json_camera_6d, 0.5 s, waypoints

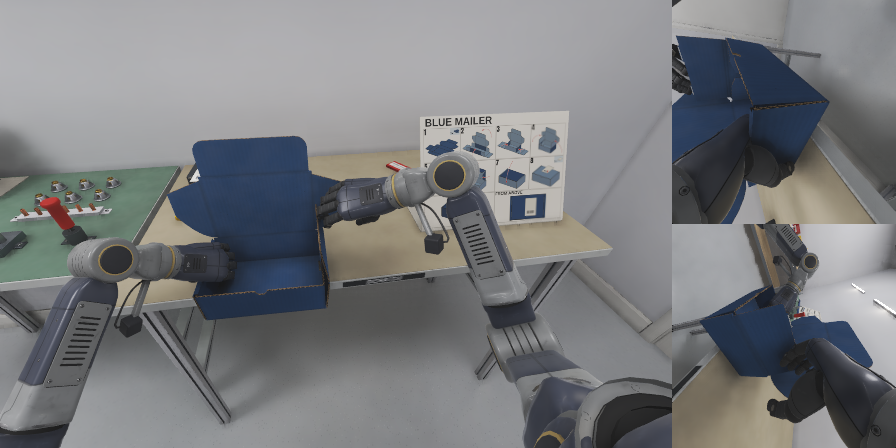R 18 -6 585, -25 27 93, -96 1 -27, 55, tips 15 13 124, 21 81 125, 4 84 125, -12 82 122, -28 84 109. L -266 106 633, -17 16 97, -99 -3 -17, 10, tips 14 -34 124, 21 -63 124, 4 -55 125, -13 -54 121, -28 -57 110. Base. Camera 1361, 0 -78 -62
{"right": {"position": [0.018, -0.006, 0.585], "rotation": [0.080, 0.963, -0.257, -0.964, 0.009, -0.266], "gripper": 0.055, "thumb": [0.015, 0.013, 0.124], "index": [0.021, 0.081, 0.125], "middle": [0.004, 0.084, 0.125], "ring": [-0.012, 0.082, 0.122], "little": [-0.028, 0.084, 0.109]}, "left": {"position": [-0.266, 0.106, 0.633], "rotation": [-0.003, 0.986, -0.167, -0.985, -0.031, -0.168], "gripper": 0.010, "thumb": [0.014, -0.034, 0.124], "index": [0.021, -0.063, 0.124], "middle": [0.004, -0.055, 0.125], "ring": [-0.013, -0.054, 0.121], "little": [-0.028, -0.057, 0.110]}, "base": [0.000, 0.000, 0.000]}

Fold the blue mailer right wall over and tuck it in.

{"right": {"position": [-0.040, 0.013, 0.602], "rotation": [0.086, 0.965, -0.249, -0.926, -0.015, -0.377], "gripper": 0.054, "thumb": [0.015, 0.012, 0.125], "index": [0.021, 0.081, 0.126], "middle": [0.004, 0.081, 0.125], "ring": [-0.012, 0.082, 0.122], "little": [-0.028, 0.084, 0.109]}, "left": {"position": [-0.266, 0.110, 0.638], "rotation": [-0.004, 0.988, -0.156, -0.985, -0.031, -0.168], "gripper": 0.000, "thumb": [0.014, -0.041, 0.122], "index": [0.021, -0.062, 0.124], "middle": [0.004, -0.053, 0.124], "ring": [-0.013, -0.054, 0.121], "little": [-0.028, -0.057, 0.110]}, "base": [0.000, 0.000, 0.000]}
